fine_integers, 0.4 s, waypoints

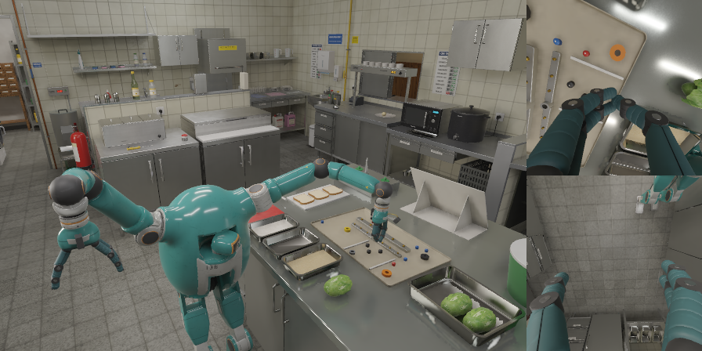R 385 -456 444, 0 0 -100, 0 100 0, 126, tips 0 -75 146, 12 74 147, -12 74 147. L 355 654 162, 0 0 -100, 28 -96 0, 0, tips 0 5 145, 12 -5 146, -12 -4 146. Base. Camera 1233 -424 1003, -80 46 -38, 50 87 -1
38489,-45631,44434,-5,-31390,26,12610,0,-7489,14559,1151,7363,14674,-1152,7363,14674,35502,65427,16227,-31060,-4475,-38,0,0,474,14481,1151,-461,14627,-1151,-386,14635,0,0,0

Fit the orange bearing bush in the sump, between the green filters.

38550,-45642,44372,-6,-31388,26,12610,0,-7489,14559,1151,7363,14674,-1152,7363,14674,38580,66164,13294,-30406,-7799,-2,4620,0,3487,14573,1151,-3335,14714,-1151,-3106,14720,-9,0,-1
